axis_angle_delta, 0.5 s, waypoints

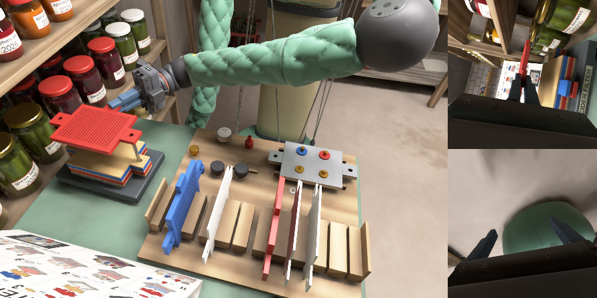R 267 -297 198, -36 34 -87, -87 -46 18, 110. L 708 -284 990, 92 -40 0, 0 0 -100, 8. Base. Camera 1115 158 1441, -62 -25 -74, -37 93 -1

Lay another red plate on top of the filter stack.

right position: 0.0 0.1 0.1; rotation: -0.93 -0.36 0.00 0.1
left position: 0.0 0.1 -1.1; rotation: -0.80 0.58 -0.14 0.4; gripper: 0.0
base: 0.0 0.1 0.0
